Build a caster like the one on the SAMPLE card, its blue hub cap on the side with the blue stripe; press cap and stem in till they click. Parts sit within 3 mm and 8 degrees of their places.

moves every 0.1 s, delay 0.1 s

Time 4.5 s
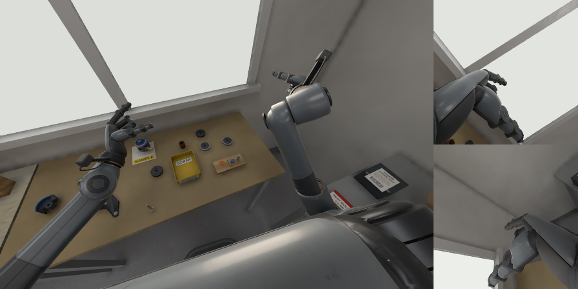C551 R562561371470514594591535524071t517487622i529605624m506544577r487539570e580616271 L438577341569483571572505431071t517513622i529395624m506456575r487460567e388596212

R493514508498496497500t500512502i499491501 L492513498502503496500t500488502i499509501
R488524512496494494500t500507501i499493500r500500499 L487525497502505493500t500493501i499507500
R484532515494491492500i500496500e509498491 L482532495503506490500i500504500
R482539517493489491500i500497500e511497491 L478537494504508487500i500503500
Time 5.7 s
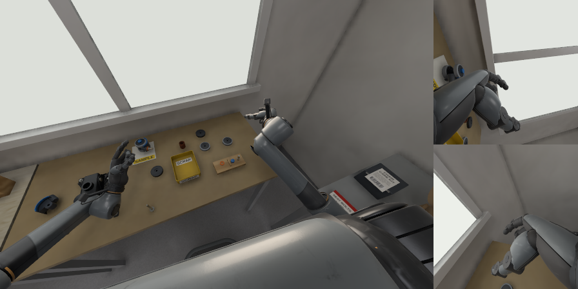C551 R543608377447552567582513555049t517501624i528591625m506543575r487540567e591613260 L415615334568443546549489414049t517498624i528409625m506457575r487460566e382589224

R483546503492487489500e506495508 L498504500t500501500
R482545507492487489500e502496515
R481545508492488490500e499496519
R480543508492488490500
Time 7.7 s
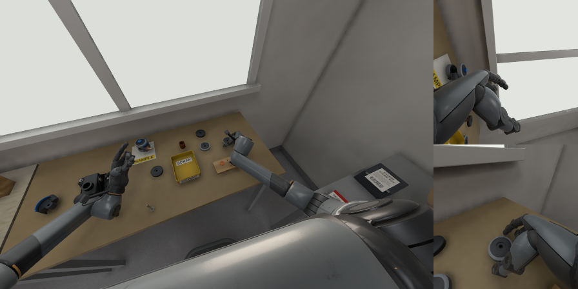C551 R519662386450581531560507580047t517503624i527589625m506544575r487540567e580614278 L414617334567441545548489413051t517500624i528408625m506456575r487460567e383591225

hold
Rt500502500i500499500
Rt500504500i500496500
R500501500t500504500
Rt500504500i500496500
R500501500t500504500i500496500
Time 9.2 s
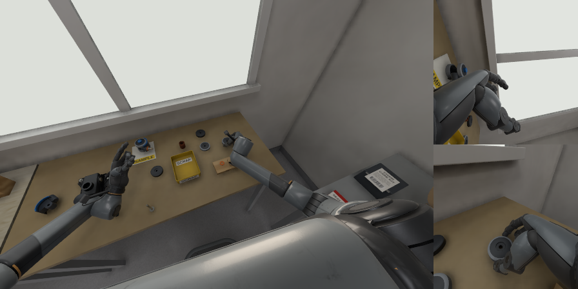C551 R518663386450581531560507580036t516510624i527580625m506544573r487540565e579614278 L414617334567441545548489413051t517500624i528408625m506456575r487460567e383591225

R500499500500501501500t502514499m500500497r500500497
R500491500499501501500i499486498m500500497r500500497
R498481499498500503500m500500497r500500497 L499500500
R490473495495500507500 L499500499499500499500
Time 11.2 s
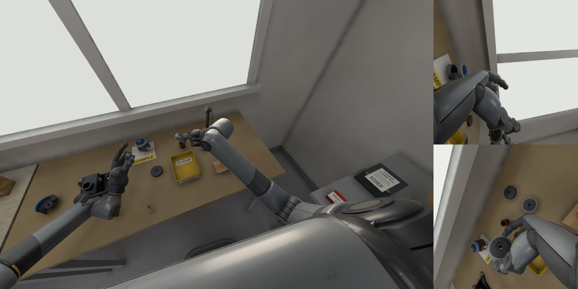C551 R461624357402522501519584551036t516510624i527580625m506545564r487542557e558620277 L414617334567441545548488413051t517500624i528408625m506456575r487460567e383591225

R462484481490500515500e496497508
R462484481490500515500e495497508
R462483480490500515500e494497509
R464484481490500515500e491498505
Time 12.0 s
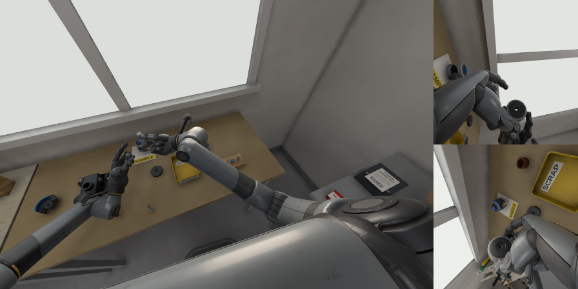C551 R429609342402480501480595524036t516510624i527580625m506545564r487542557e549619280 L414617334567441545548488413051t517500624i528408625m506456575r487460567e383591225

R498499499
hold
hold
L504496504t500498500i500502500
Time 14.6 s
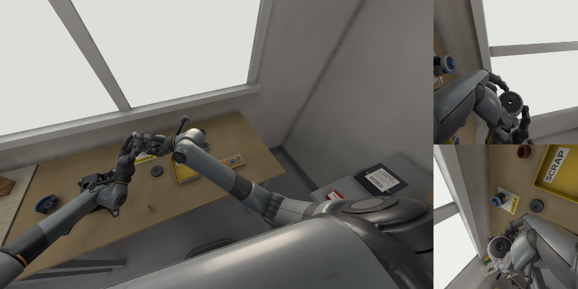C551 R427608340403476501477595522036t517510624i527580625m506545564r486543557e548619280 L422609342568443545548488413038t517490624i527416625m506456575r487460567e383591229

Lt500492499i499510499m500500497r500500497
Lt501488499i499514498
Lm500500497r500500497
L500499499t501486499i499513498m500500497r500500497
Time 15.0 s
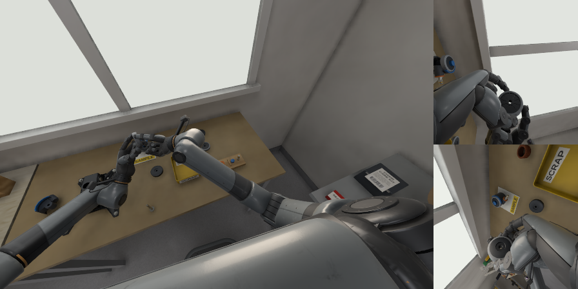C551 R427608340403476501477595522036t517510624i527580625m506545564r486543557e548619280 L422609342568443545548488413035t516489623i527419625m506456572r487460564e383591229

Lm500500497r500500497
Li499513499m500500497r500500497
R500500500 Lm500500497r500500497
hold
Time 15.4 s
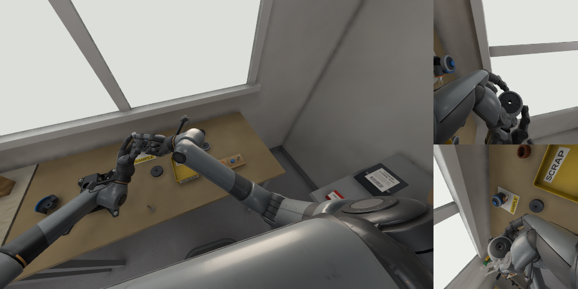C551 R427608340403476501477595522036t516510624i527579625m506545564r486543557e548619280 L422609342568443545548488413035t516489623i527419625m506456569r487460561e383590228

Rt502510500i499490499 Lt503487499m500500497r500499497
Rt501504500i500497500
R501500500t500499500i500501500 Li499514498m500500497
Rt500499500i500501500 Lm500499498r500499499
Rt500498500i500502500
Rt500498500i500502500
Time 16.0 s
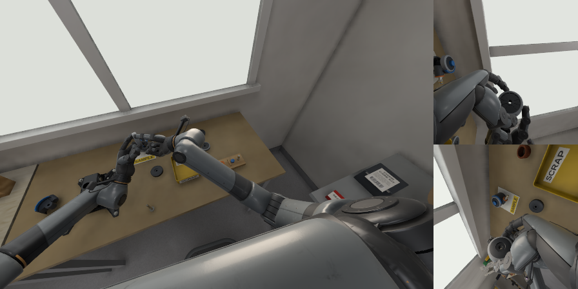C551 R427608340403476501477595522039t516508624i527581625m506545564r486543557e548619280 L422609342568443545548488413035t516489624i527419625m506455564r487458557e383590228

Rt501495500i501507500m500500502r500499501
Rt501492500i501510500m500499505r500499505
Rt501494500m500498507r500497507
Rt500497500m500499507r500498507
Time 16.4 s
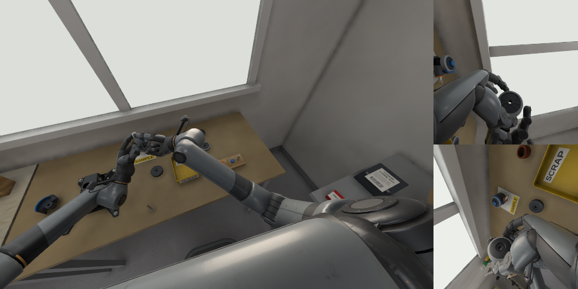C551 R427608340403476501477595522048t517502624i527589625m506544567r487542560e548619280 L422609342568443545548488413035t516489624i527419625m506455564r487458557e383590228

R503499502m500500506r500499505 L498500498500500501500
R511499507502500499500e511497507 L490499494499500503500
R519500513505498497500r500500502e521494516 L484500488497501506500
R526503517509495494500m500500501e527490521 L482502483494502511500
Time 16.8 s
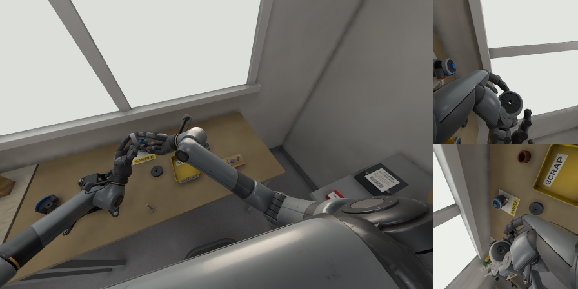C551 R430608342403478500478595524051t517500624i528592625m506544574r487540566e550619281 L419609340570445546548488413035t516489624i527419625m506455564r487458557e382589227

R529505518513494492500e528488520 L485504479493503515500
R529508518515493491500 L488506478493503517500
R528511517516493491500 L492509477493503517500
R528513517516493491500 L494511477493503517500
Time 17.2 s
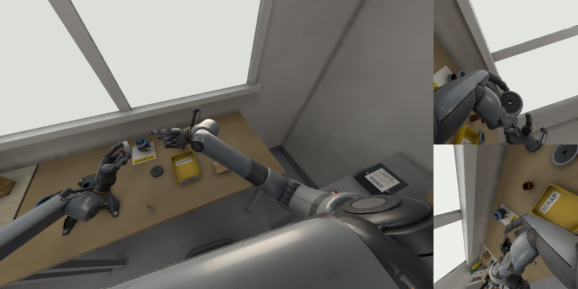C551 R442611350401491488487591540051t517500624i528592625m506544574r487540567e561614289 L413612331582467548547490412035t516489624i527419625m506455564r487458557e376576221

R527513516515493491500 L495511477492503517500
R527513516515494491500 L496511477492504518500
R527514516515494491500 L497511477493504517500
R527515516515493490500 L498512477493503517500
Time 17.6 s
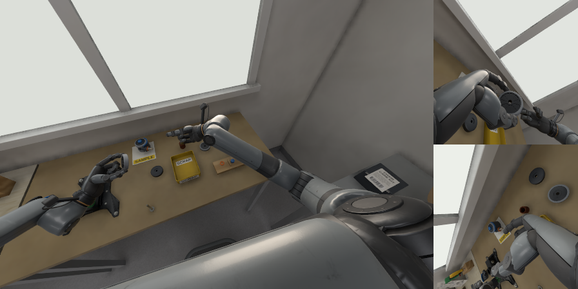C551 R454618356403508479494580559051t517500624i528592625m506544574r487540567e571609293 L412618321589495545545492411035t516489624i527419625m506455564r487458557e373562216

R527515516515493490500 L499512478492503517500
R526515515515493491500 L500512479492503517500
R526515515515493491500e516488505 L500513479493503517500
R526515515515494491500e515488505 L501513478493503517500
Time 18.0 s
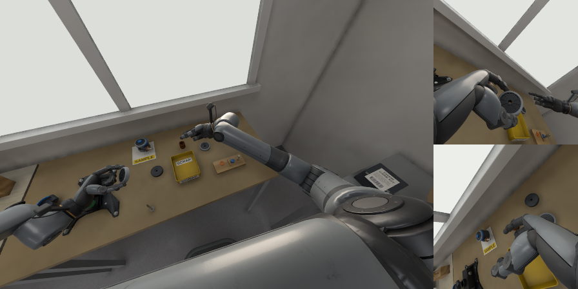C551 R466625363408527472497566575051t517500624i528592625m506544574r487540567e578604296 L411624311588523541543493410035t516489624i527419625m506455564r487458557e373551213

R526516515515494491500 L501513479492503517500
R525517514515494491500 L502514480492504517500
R524517514515494491500 L503514480493504517500
R524517515515493491500 L504515480493503517500
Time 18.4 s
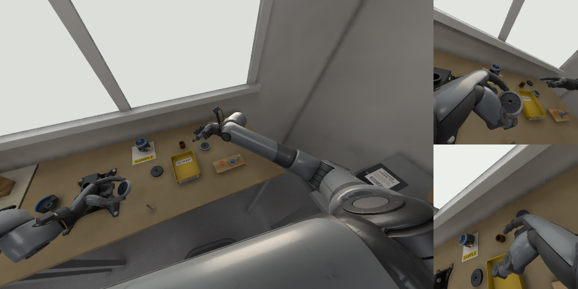C551 R477633369416546472497547588051t517500624i528592625m506544574r487540567e584599297 L411631302581549532541494409035t516489624i527419625m506455564r487458557e374541211

R524518514515493491500 L506516481492503517500
R524519514515494490500 L507517483492503517500
R523520513515494490500 L509516487493503517500
R521522513515494491500 L510515491494503515500
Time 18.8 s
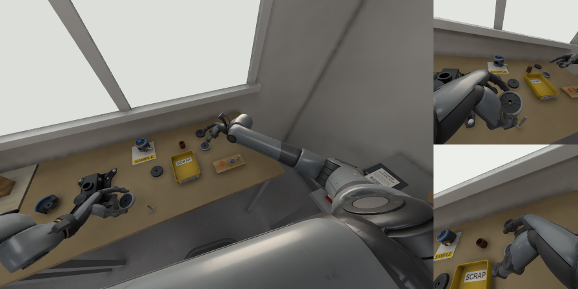C551 R488642376426563477493527596051t517500624i528592625m506544574r487540567e588597297 L413639294566571523538493408035t516489624i527419625m506455564r487458557e375535210

R516523511514494492500 L510512495495502511500
R509522507512495493500 L506507497497501506500
R503517503509496495500 L502502499
R500509501504498497500
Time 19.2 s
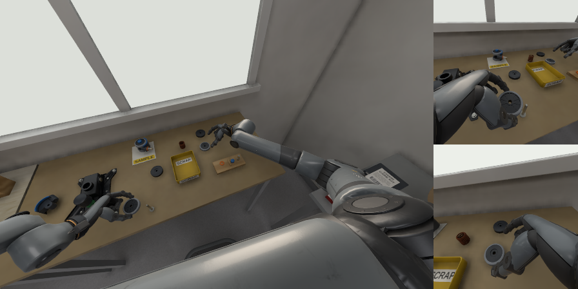C551 R494652379436575484486510599051t517500624i528592625m506544574r487540567e588597296 L416644291556581516537493407035t516489624i527419625m506455564r487458557e375537209

hold
hold
hold
L507501502499500499500
L515502504
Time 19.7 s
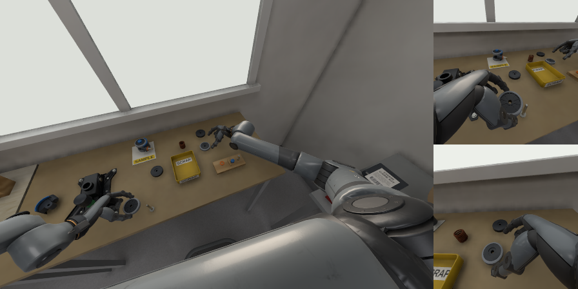C551 R494653380438577485485508599051t517500624i528592625m506544574r487540567e588598296 L416644292556581516537493407035t516489624i527419625m506455564r487458557e375537209

L520503505498500499500
L522505505
L519505505499500500500
L512506503499500500500e500521495
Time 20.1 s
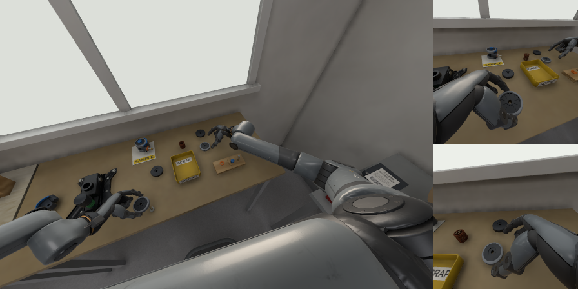C551 R494653380437577485485508599051t517500624i528592625m506544574r487540567e588598296 L425646294558580514537490408035t516489624i527419625m506455564r487458557e374544208

L506503502499500500500
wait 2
L500500500
Lt504487499r500499499
L500502500
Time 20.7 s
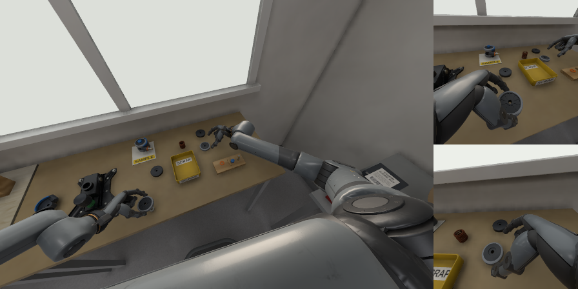C551 R494653380437577485485508599051t517500624i528592625m506544574r487540567e588598296 L427647294558581513537489408035t516489624i527419625m506455564r487458557e374550207

L500504500
L500504500
L500504500t501486499
L500504500
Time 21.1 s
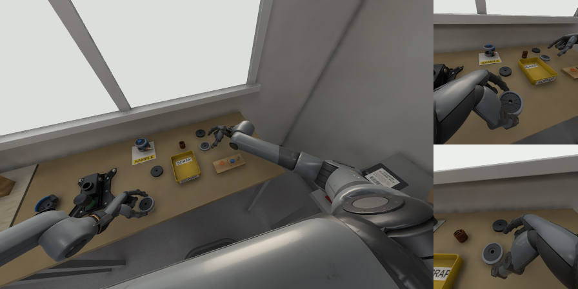C551 R494653380437577485485508599051t517500624i528592625m506544574r487540567e588598296 L427648294558581513537488408036t518489624i527419625m506455564r486457556e374551207

L500504500
hold
hold
hold
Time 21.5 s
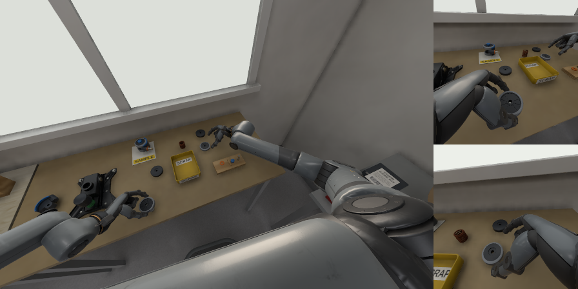C551 R494653380437577485485508599051t517500624i528592625m506544574r487540567e588598296 L427650294558581513537489408035t517489624i527419625m506455564r486457556e374553207

L500509500
L500518500
L500523500
L500524500
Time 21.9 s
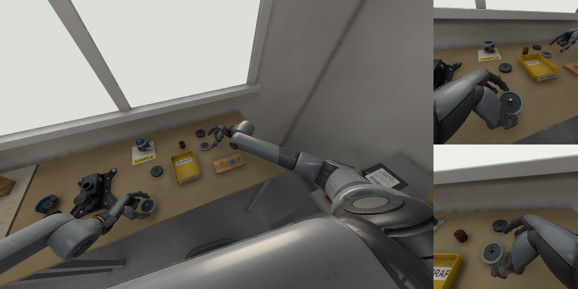C551 R494653380437577485485508599051t517500624i528592625m506544574r487540567e588598296 L427655294558581513537488408035t517489624i527419625m506455564r486457556e374557207

L500520500
L500513500
L500506500
L500502500
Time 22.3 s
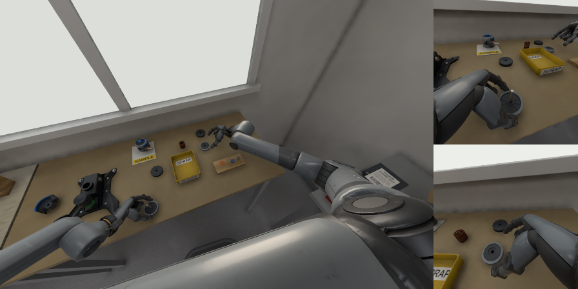C551 R494653380438577485485508599051t517500624i528592625m506544574r487540567e588598296 L428662294558581513537488408035t517489624i527419625m506455564r486457556e375564208

hold
hold
Lt501490499i499510499
L499499500t500497500i499503500
Lt500501500i500499500
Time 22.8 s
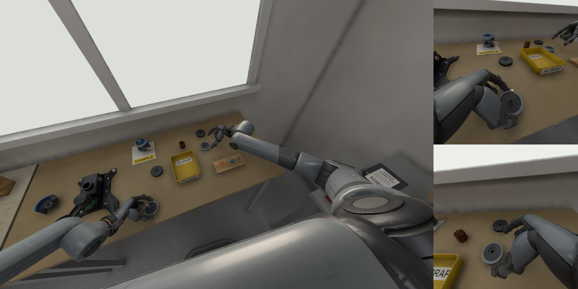C551 R494653380437577485485508599051t517500624i528592625m506544574r487540567e588598296 L427662294558581513537489408036t517489624i527419625m506455564r486457556e375564208

Lt500501500i500499500
Lt500502500i500498500
Lt500502500i500498500
Lt501506500i501494500m500500502r500501502
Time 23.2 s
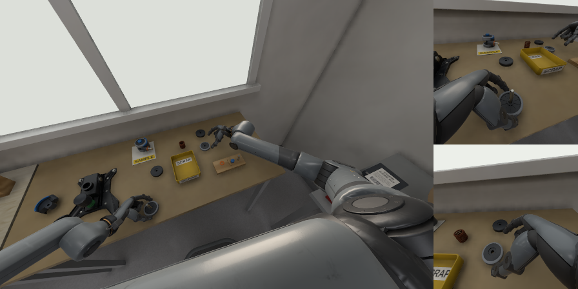C551 R494653380437577485485508599051t517500624i528592625m506544574r487540567e588598296 L427662294558581513537488408039t517491624i527417625m506455564r486457556e375564208

Lt501507500i501493500m500501505r500501505
Lt500506500m500500506r500501505
Lm500500506r500501505
L499498499t500497500i500503500m500500507r500501507
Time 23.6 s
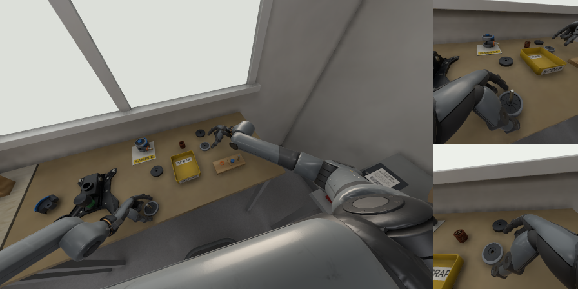C551 R494653380437577485485508599051t517500624i528592625m506544574r487540567e588598296 L427662294558581513537488408048t517498624i527410625m506456568r487458560e375564208

L494492498500499500500t500496500i500504500m500501505r500501505
L488484497500497500500t500499500i500502500r500501504
L482476500500492500500t500499500i500502500
L477471505500487500500i500501500
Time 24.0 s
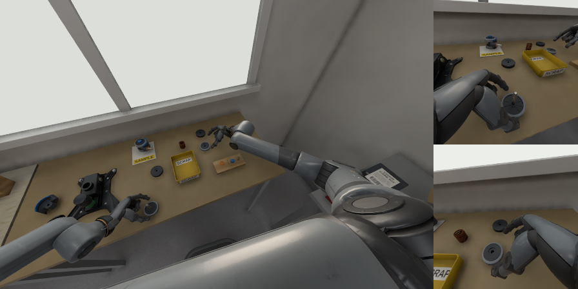C551 R494653380437577485485508599051t517500624i528592625m506544574r487540567e588598296 L425659294557581514539489409045t517496624i527413625m506456575r487460566e374560207

L469471512500484501500t500496500i500504500r500500499
L462473517500483501500t500499500i500499500r500499500
L457477515500482500500i500499500
L455480509500481500500
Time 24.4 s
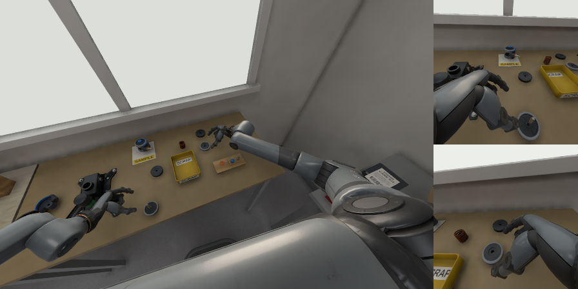C551 R494653380437576485485508599051t517500624i528592625m506544574r487540567e587598297 L411646299552581526558489419042t517494624i527415625m506456575r487460566e376553200

L455483501500480501500
L457485495500481501500r500501500
L457487490500481501500
L458489486500481501500
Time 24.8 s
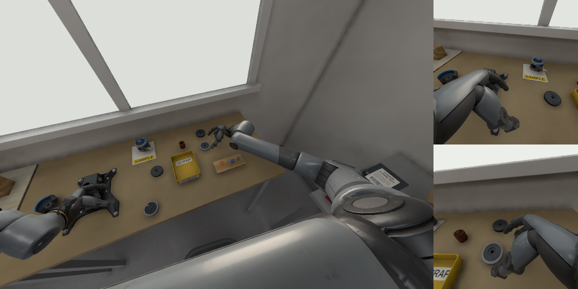C551 R494653380437576485485508599051t517500624i528592625m506544574r487540567e588598296 L392639300543581540579489439043t517495624i527413625m506456575r487459567e378549193

L459491481500481501500
L460492478500481501500e520520467
L461493474500481501500e520517472
L461495473500480501500e516509479
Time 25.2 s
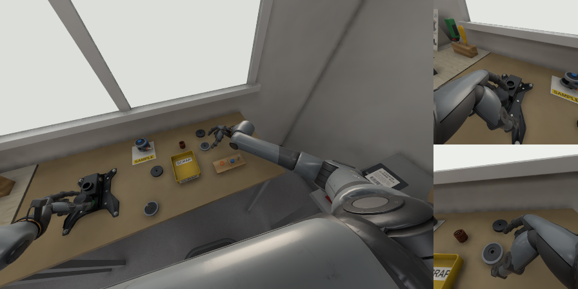C551 R494653380437576485485508599051t517500624i528592625m506544574r487540567e588598296 L373634293529582550593489464043t517495624i527413625m506456575r487460567e385554180

L459497479499481502500e510509488
L457498488499481501500e504513496
L455501494500481501500e498514505
L455503496500481501500
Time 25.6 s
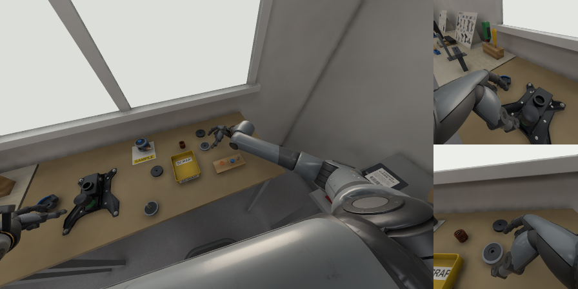C551 R494653380437576485485508599051t517500624i528592625m506544574r487540567e587598297 L355632284513583555599491492043t517495624i527413625m506456575r487460567e389558175

L455506497500481501500
L456509498499480501500
L459515501499481501500
L463521503500482501500
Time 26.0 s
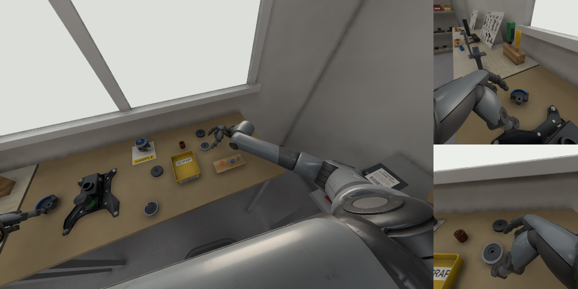C551 R494653380438577485485508599051t517500624i528592625m506544574r487540567e588598296 L335635282496583556597491521043t517495624i527413625m506456575r487460567e386565180

L474523504500485501500
L487520504500489501500
L496512503499494501500
hold
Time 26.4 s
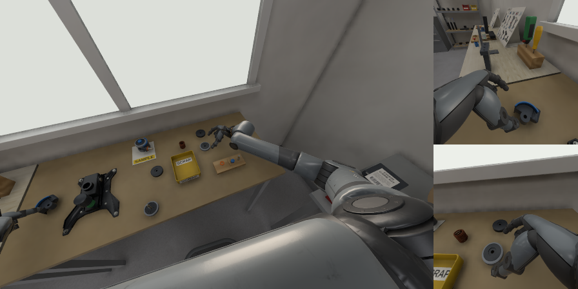C551 R495653380438577485485508599051t517500624i528592625m506544574r487540567e588598296 L323645284483583554591492541043t517495624i527413625m506456575r487460567e384574189

hold
hold
L501505505501499500500t500499500i500502500
L502512511i500503500
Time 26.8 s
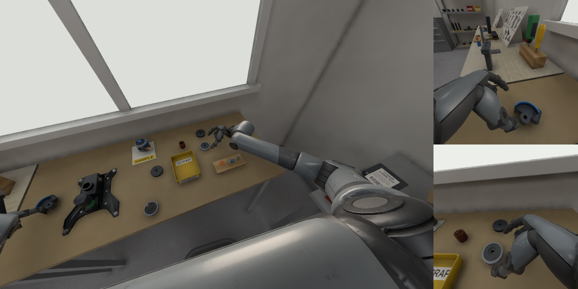C551 R494653380437577485485508599051t517500624i528592625m506544574r487540567e587598296 L323646284481583552590493543043t517495624i527413625m506456575r487460567e384576191

L503518516500498500500t500494500i500507500m500500498r500499498
L503521519t500501500i500501500m500499500r500499500
L500519516t500495500i500504500m500500499r500500499
L498514510t499501500i500497500m500500501r500500501
